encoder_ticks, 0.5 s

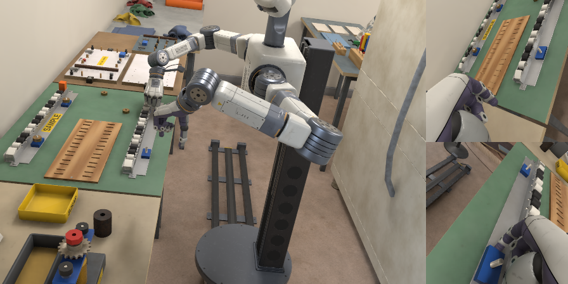R joints 76 57 -91 107 109 -54 -53, 462 -167 12, -1 0 -100, -2 100 0, 31, tips 14 16 124, 15 77 126, 6 45 63, -10 43 56, -22 42 51. L joints 88 108 -69 117 117 -74 -30, 359 441 225, 0 0 -100, -77 64 0, 41, tips 15 -8 125, 15 -86 126, 6 -43 75, -10 -41 66, -21 -39 59. Torso joints 671. Base. Camera 301 1512 813, -5 -88 -48, -99 -1 12
2917,2702,1010,3261,3287,1431,1446,31,14,16,124,15,77,126,6,45,63,-10,43,56,-22,42,51,3047,3275,1268,3375,3383,1202,1712,41,15,-8,125,15,-86,126,6,-43,75,-10,-41,66,-21,-39,59,671,0,0,2048

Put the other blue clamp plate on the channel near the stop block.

2917,2702,1010,3262,3287,1431,1447,42,15,7,124,15,87,126,6,44,68,-10,41,60,-21,40,54,3047,3276,1268,3375,3383,1202,1712,42,15,-8,125,15,-85,126,6,-43,75,-10,-41,65,-22,-39,59,671,0,0,2048
